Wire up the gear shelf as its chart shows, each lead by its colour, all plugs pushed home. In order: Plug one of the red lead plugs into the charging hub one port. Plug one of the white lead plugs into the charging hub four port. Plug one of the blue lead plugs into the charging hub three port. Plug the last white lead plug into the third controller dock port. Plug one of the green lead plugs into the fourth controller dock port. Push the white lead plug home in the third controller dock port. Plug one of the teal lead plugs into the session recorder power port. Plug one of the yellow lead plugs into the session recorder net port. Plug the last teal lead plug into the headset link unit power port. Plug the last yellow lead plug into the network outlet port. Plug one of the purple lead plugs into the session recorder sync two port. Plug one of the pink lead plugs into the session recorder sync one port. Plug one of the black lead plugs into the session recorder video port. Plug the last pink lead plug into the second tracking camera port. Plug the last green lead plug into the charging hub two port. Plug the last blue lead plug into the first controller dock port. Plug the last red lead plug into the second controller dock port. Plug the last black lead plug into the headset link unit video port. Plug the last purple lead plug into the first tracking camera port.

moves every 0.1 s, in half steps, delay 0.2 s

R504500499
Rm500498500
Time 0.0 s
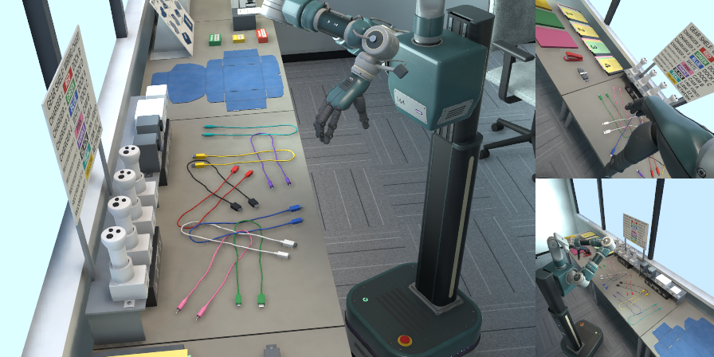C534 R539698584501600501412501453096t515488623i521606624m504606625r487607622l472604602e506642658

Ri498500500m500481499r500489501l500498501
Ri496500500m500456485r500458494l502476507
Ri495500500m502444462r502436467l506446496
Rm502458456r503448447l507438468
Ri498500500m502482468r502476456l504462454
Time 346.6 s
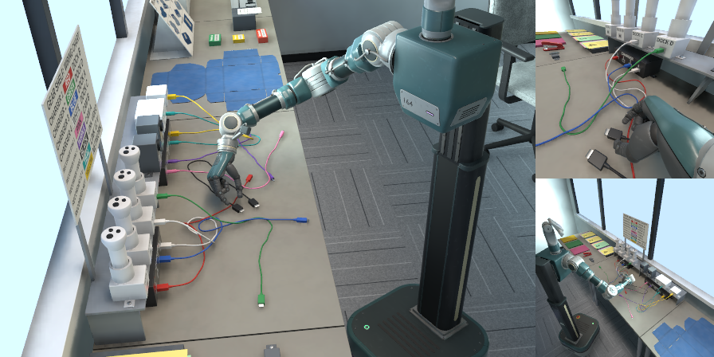C534 R463782636537583459425501434020t515523624i515572626m506543574r490540566l478539560e535720702

R505516497
R504508499
hold
hold
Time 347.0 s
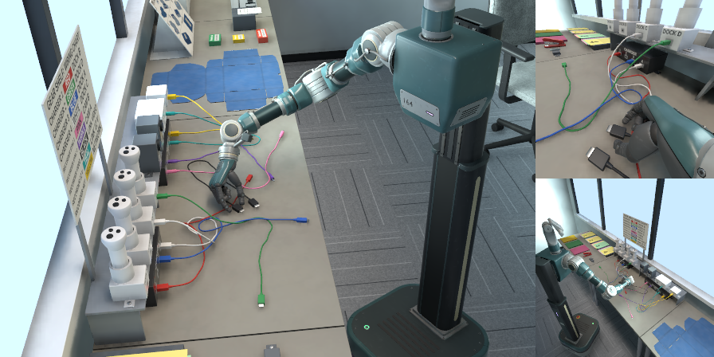C534 R464787635537583458425500434020t515523624i515571626m506543574r490540566l478539560e535723700

R503502501t500504501i500494500
R502502499
R502502499t500505500
Rt499507500i500493500
hold
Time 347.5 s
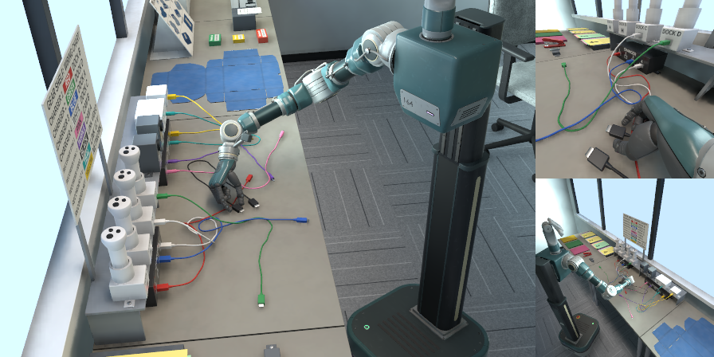C534 R463787635537583459425500434016t516524625i515567626m506543574r490540566l478539560e535723700

Rt499505500i500493500
Rt499506499i501492499
R504500499t499506498i501493498
R504492499t500512496i502487495m500500497r500500498l501501498
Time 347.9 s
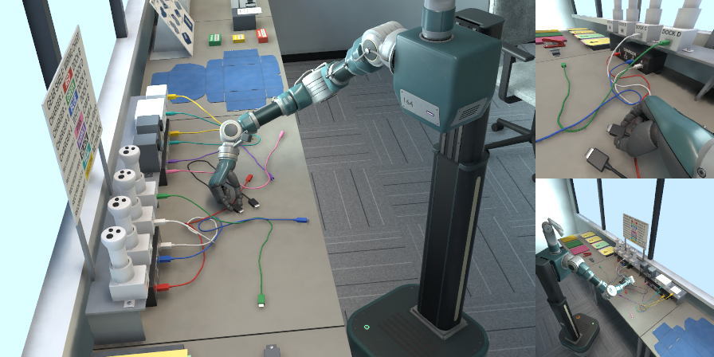C534 R463787634537583458425500434009t516529625i515563627m506543574r490540566l478539560e535723700

R504476499t501519494i503481493r500500497
R503448501t501515495i502486495m500500497l501501497
R504432499t501510497i501491497m500500497r500500497
R503446498m500500497r500500497l500500498
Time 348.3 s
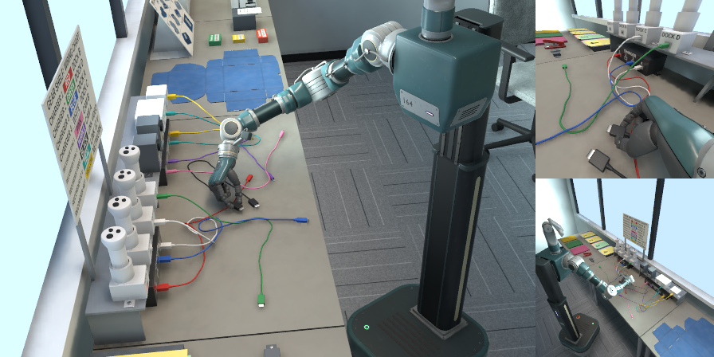C534 R463784635537583459425501434007t515530625i516561626m506544572r490540564l479540558e535722701

R503472498m500500497r500500497l500500498
Rm500500497r500500497l500500498
Rm500500497l500501498
R503498501m500500497r500501497l500501498
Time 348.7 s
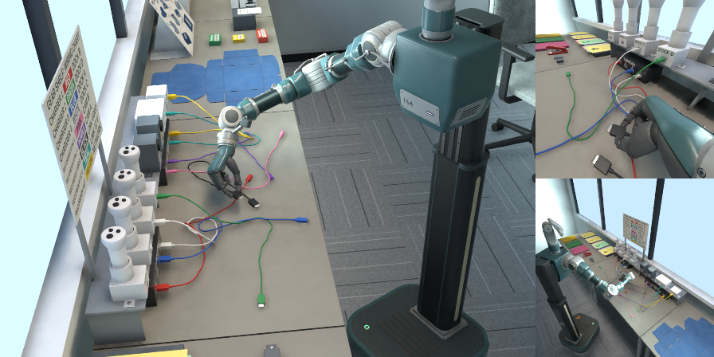C534 R463775634537583459425501434007t515530624i515561626m506544569r490540561l479540555e535717705

Rm500500497l500501498
R501494502500502500500
R498478511500510500500m500501498r500501498l500501498e508480519
R494460528498522501500e517464537
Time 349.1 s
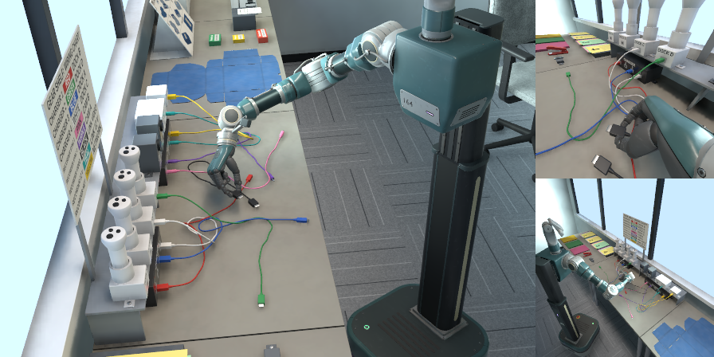C534 R463774635537583459425501434008t515530624i515561626m506544565r490541558l478541553e535717705

R491464547498538501500e532460544
R487478559500548500500t502510498r499501499e542466542
R485490563500552500500t502511497e543472536
R483496564497554499500t502510498e540474531
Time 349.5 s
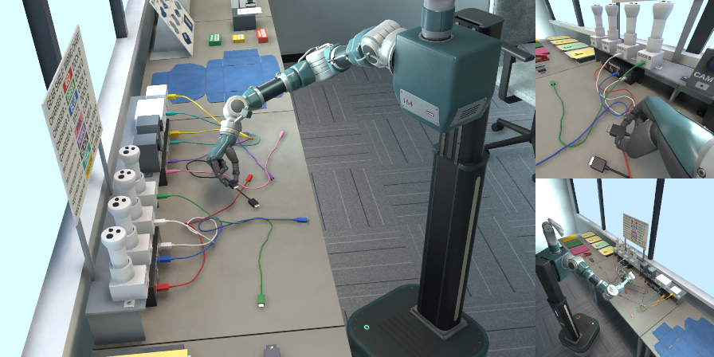C534 R461768642528583451413500451008t515530624i515561626m506545563r490542556l478542551e538711712

R484500566497554499500r500501500
R484500566500554500500t501511497
R483500562500554500500t501513496i502488496m500500499
R482500560498554501500t501515496i502486496e542524501
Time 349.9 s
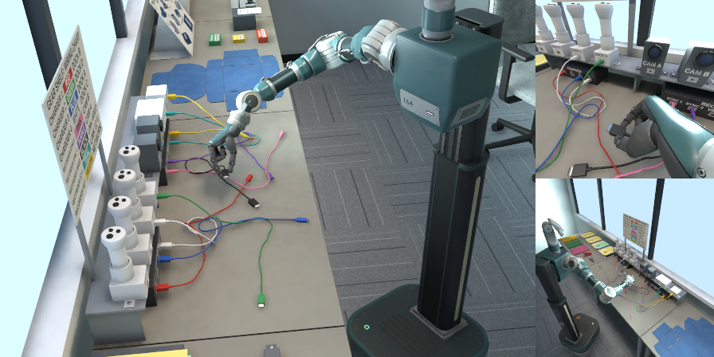C534 R456768656507582443401500488008t516530625i515561626m506545563r490543556l478542551e547704719

R483500562497554502500t501516495i503484495
R482502563497556502500t501518494i503482494
R480504564498556501500t501519494i503480493
R479506562500556500500
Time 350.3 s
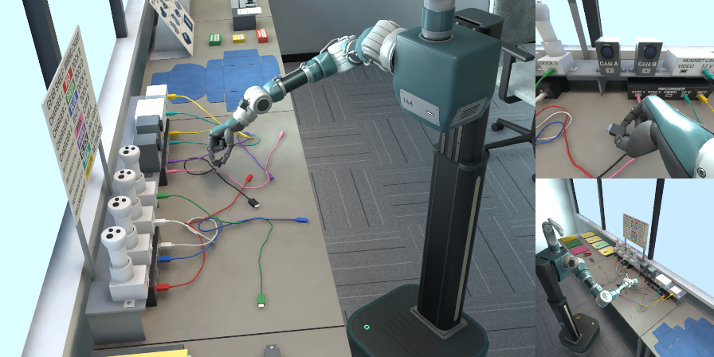C534 R451768670484581444404500528007t517531624i516562626m506545563r490543556l478542551e556708720

R477510559500554500500
R476512557498554501500
R472514559498554501500e486560435
R471518558500554500500e473552434
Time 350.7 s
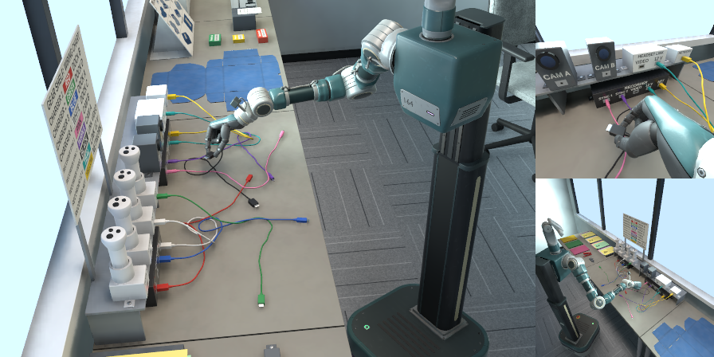C534 R445769683462580454423500563007t516531624i515561626m506545562r490543556l478542551e564727708

R467522555501552502500e461546430
R465524552501552502500e449540428
R460528551500552500500e436530430
R456528549500550500500e426518432
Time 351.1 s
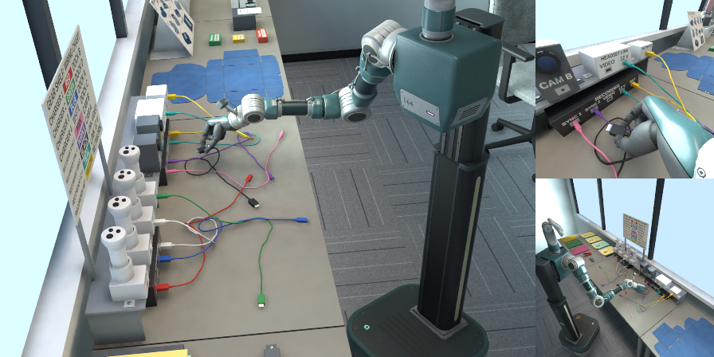C534 R438773697447580471453500588007t516531624i515561626m506545562r490543556l478542551e560738694

R453526541501544502500e420504441
R453524534501538502500
R455518523500526500500
R462510511502514499500
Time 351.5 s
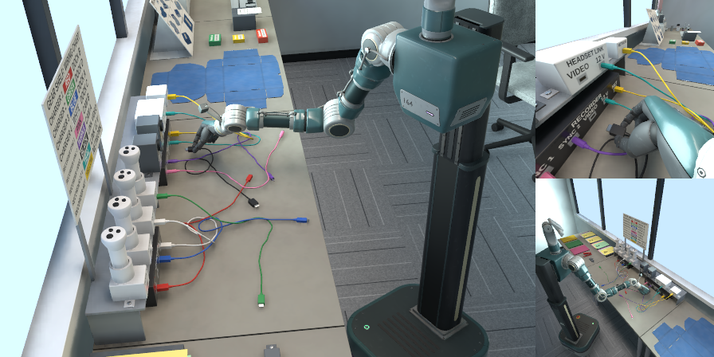C534 R428779707439579491485500599007t516531624i515561626m506545562r490543556l478542551e546743680

R476504504502506499500t501516495i503483494
R488500501t500511497i502489496
Rt500509498i502491497
R500496500501500502500
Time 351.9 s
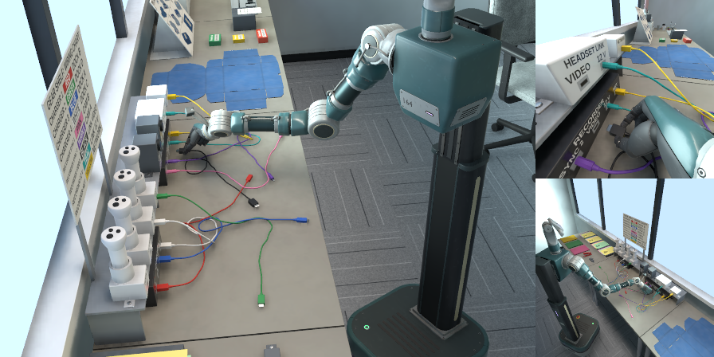C534 R420782710439579497495500600007t516531624i515561626m506545562r490543556l478542551e534740674

hold
hold
R489496495500496500500
R478494493500494500500
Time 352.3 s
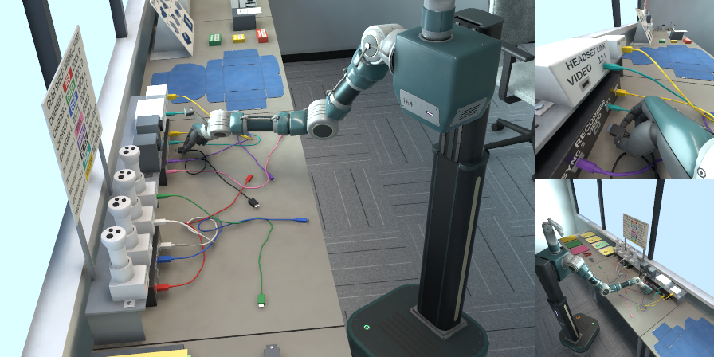C534 R420782710439579498495499600008t516530625i516562626m506545562r490543556l478542551e533740674

R479494494500494500500
R488498496
hold
R502496499
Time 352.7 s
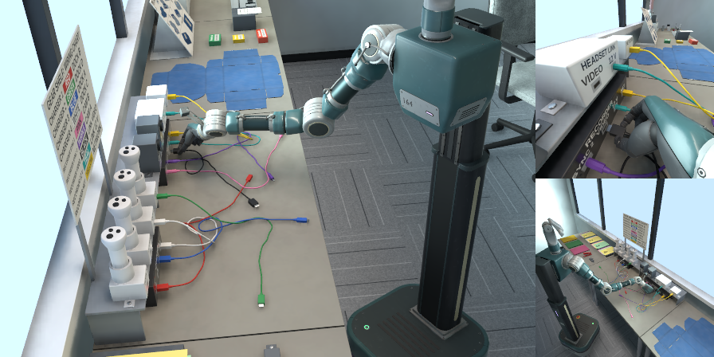C534 R416781709439579495492499600008t516530625i516562626m506545562r490543556l478542551e530738674

hold
hold
hold
R502498499500502500500
R499498498
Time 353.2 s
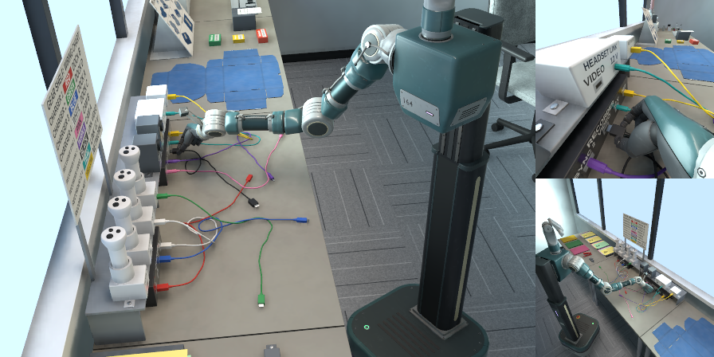C534 R415781709439579495492499600008t516530625i516562626m506545562r490543556l478542551e530737673

R495498496
R493498497500502500500
R496498498500508500500
R498496497500512500500t502511497i501490497
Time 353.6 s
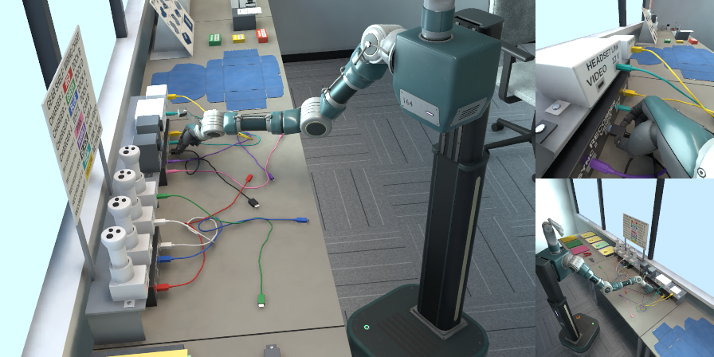C534 R414782709439579496493499600008t516530625i516562626m506545562r490543556l478542551e528737673

R499496496498510501500t503513496i501488496
Rt504514496i502486496
Rt504516495i502484495
R500498500501500502500t504518494i503482494
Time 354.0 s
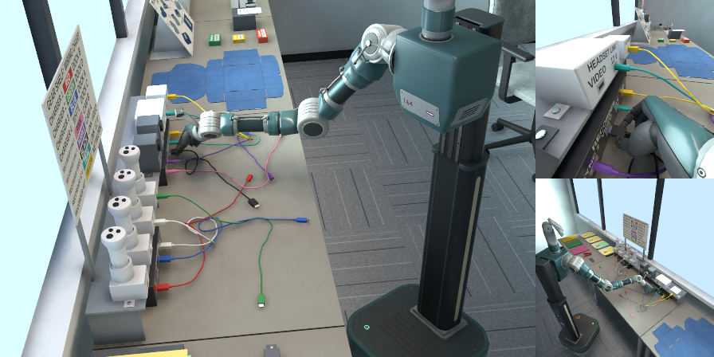C534 R414781709439579499499500600008t515531624i515562626m506545562r490543556l478542551e526736671

Rt504519494i503481493
hold
R499496498500500500500t505522492i504478491
R496496498501506497500t505527489i505473488
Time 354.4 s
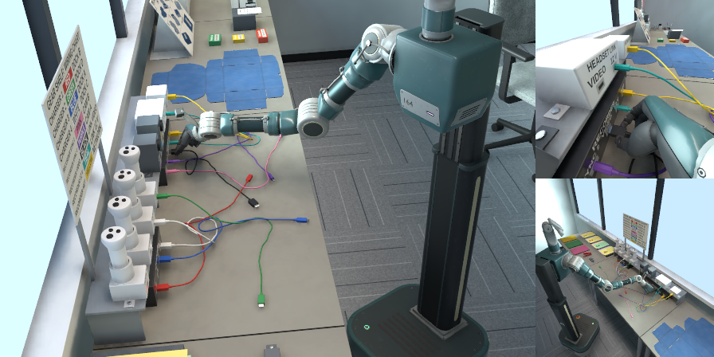C534 R414781709439579500499500600007t515531624i515562626m506545562r490543556l478542551e526736670

R492494496501510494500t505528489i505472488
R491494494499506496500t506528489
R488494493499502498500
hold
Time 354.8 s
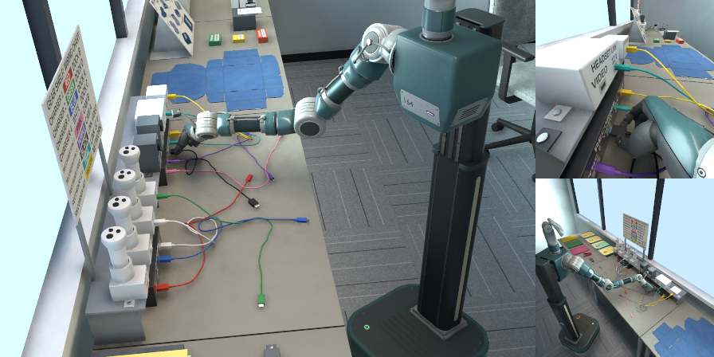C534 R413781708441581503504500600006t514532624i516562626m506545562r490543556l478542551e523735669

hold
hold
R491496497501502502500t507529488i505469486
R488496496500502500500i505469485
R488496496500502500500t508529487
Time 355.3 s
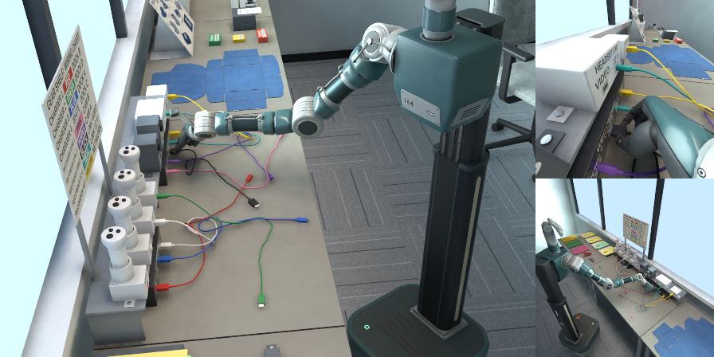C534 R413781708442582503505500600006t514532624i516562626m506545562r490543556l478542551e522734668

R488496496500504500500
R487496494500504500500
R485496496
R485496496499502503500
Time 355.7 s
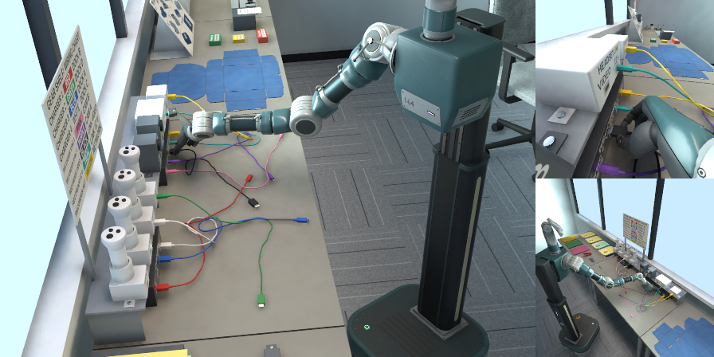C534 R412781708443582505508500600006t513533624i515562626m506545562r490543556l478542551e520732667

Rt505529488
R487498494
hold
hold
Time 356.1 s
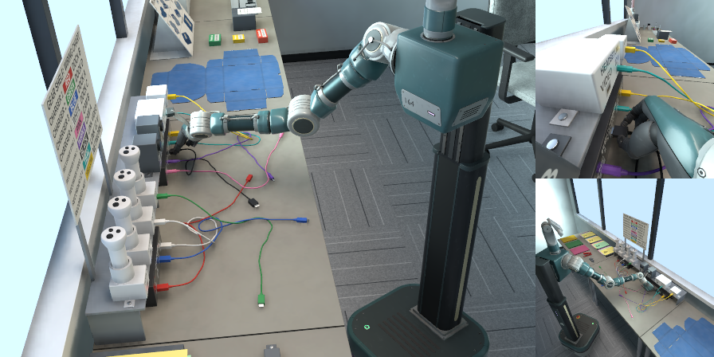C534 R412780708444583506510500600005t511533623i515562626m506545562r490543556l478542551e518731666

Rt510528489
Rt511529488i507467484
R487498494t511530487i507466483
R484498494
R484498494t509530487
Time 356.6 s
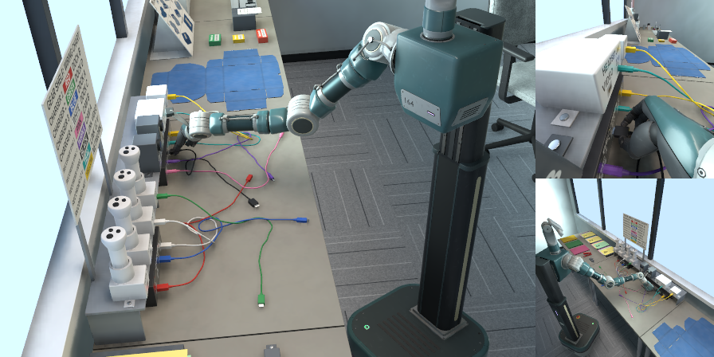C534 R411781708444583506510500600005t509534623i515562626m506545562r490543556l478542551e518731666

R491500494500500500500
R493498493500502500500
R493498493
R493498493499500503500
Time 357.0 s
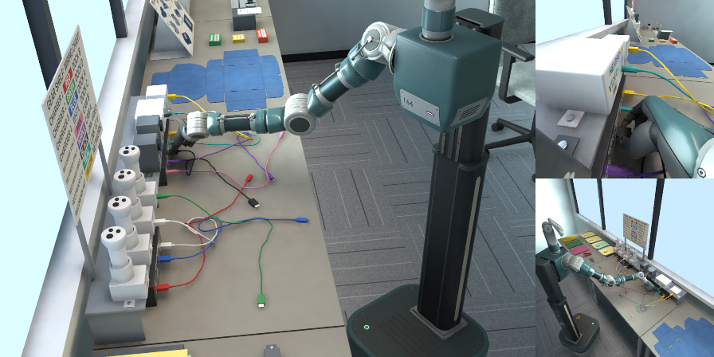C534 R409780708444583506510500599005t511534623i515562626m506545562r490543556l478542551e516730666

R493498493499500503500
hold
hold
R498498497t504516495i503482494
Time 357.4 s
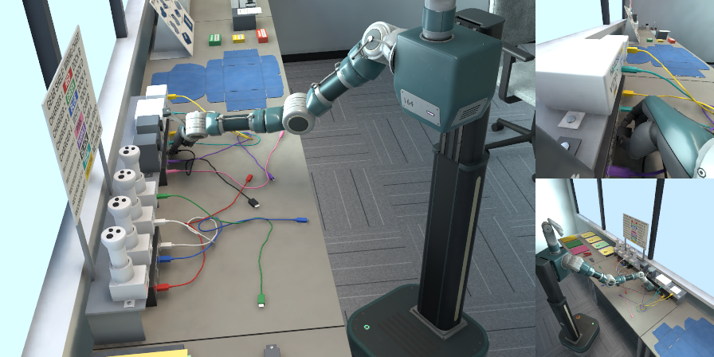C534 R409780708444582507512500599005t510534623i515562626m506545562r490543556l478542551e515729665

R504496499t501500500i500499500
R504496499500500500500t500499500i500501500
R506494498t500499500i500501500
R518480498t500498500i500501500
